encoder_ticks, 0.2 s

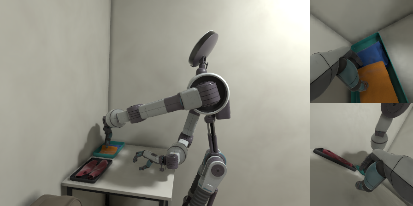R joints 22 21 -81 111 -68 -98 90, 427 42 63, 69 -20 -70, 67 -20 72, 44, tips 21 26 154, 30 90 155, 6 90 155. L joints 79 -12 -93 34 -99 47 153, 786 -268 52, 5 23 -97, -35 92 20, 65, tips 21 -15 153, 30 -100 155, 6 -101 154. Torso joints 552. Base. Camera 112 1401 704, 16 -98 -14, -98 -17 6
2304,2285,1128,3306,1272,933,3068,44,21,26,154,30,90,155,6,90,155,2945,1917,986,2431,923,2582,3790,65,21,-15,153,30,-100,155,6,-101,154,552,0,0,2048

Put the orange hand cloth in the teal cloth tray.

2304,2285,1128,3306,1272,933,3067,44,21,26,154,30,90,155,6,90,155,2945,1932,984,2451,920,2582,3798,65,21,-15,153,30,-101,155,6,-101,154,552,0,0,2048
